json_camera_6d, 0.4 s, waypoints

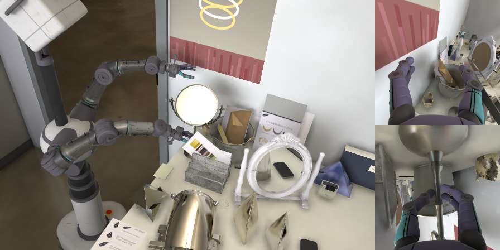R 23 67 1443, 87 31 40, -12 -63 76, 9, tips 0 -10 97, 8 10 97, -8 11 97. L 21 -225 1378, 98 18 2, -10 62 -78, 67, tips 0 39 98, 8 -40 99, -8 -40 99. Camera 1048, 4 -77 -64
{"right": {"position": [0.023, 0.067, 1.443], "rotation": [-0.486, 0.709, 0.511, -0.124, -0.634, 0.763], "gripper": 0.009, "thumb": [0.000, -0.010, 0.097], "index": [0.008, 0.010, 0.097], "middle": [-0.008, 0.011, 0.097]}, "left": {"position": [0.021, -0.225, 1.378], "rotation": [0.151, -0.762, -0.630, -0.103, 0.622, -0.776], "gripper": 0.067, "thumb": [0.000, 0.039, 0.098], "index": [0.008, -0.040, 0.099], "middle": [-0.008, -0.040, 0.099]}}

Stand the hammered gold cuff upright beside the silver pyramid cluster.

{"right": {"position": [-0.016, 0.057, 1.421], "rotation": [-0.500, 0.701, 0.509, -0.117, -0.637, 0.762], "gripper": 0.034, "thumb": [0.000, -0.023, 0.097], "index": [0.008, 0.024, 0.097], "middle": [-0.008, 0.023, 0.097]}, "left": {"position": [0.028, -0.168, 1.451], "rotation": [0.208, -0.769, -0.605, 0.075, 0.629, -0.774], "gripper": 0.079, "thumb": [0.000, 0.046, 0.095], "index": [0.008, -0.045, 0.097], "middle": [-0.008, -0.045, 0.097]}}
